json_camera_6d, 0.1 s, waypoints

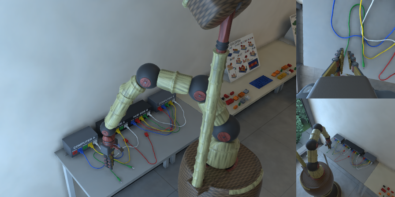R -212 371 1758, -3 79 61, 55 -49 67, 13. Base. Camera 1423, 3 -79 -61
{"arm": {"position": [-0.212, 0.371, 1.758], "rotation": [-0.834, -0.357, 0.420, 0.550, -0.494, 0.674], "gripper": 0.013}, "base": [0.000, 0.000, 0.000]}

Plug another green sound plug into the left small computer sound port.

{"arm": {"position": [-0.210, 0.366, 1.750], "rotation": [-0.945, -0.221, 0.240, 0.324, -0.566, 0.758], "gripper": 0.013}, "base": [0.000, 0.000, 0.000]}
